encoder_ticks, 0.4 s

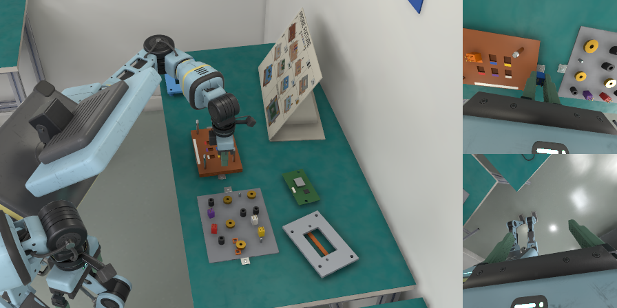R joints 29 131 36 121 142 -91 46, 328 -281 347, 0 0 -100, 0 -100 0, 110. L joints 143 84 -116 122 90 -86 61, 396 416 75, 1 0 -100, 39 -92 0, 15. Torso joints 361. Base. Camera 785 -789 1337, -21 68 -70, 96 29 0
2376,3543,2463,3424,3661,1009,2574,110,3675,3005,734,3439,3074,1070,2737,15,361,0,0,2048

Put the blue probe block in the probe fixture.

2375,3544,2463,3423,3660,1009,2574,110,3657,3154,773,3393,3039,1025,2595,0,361,0,0,2048
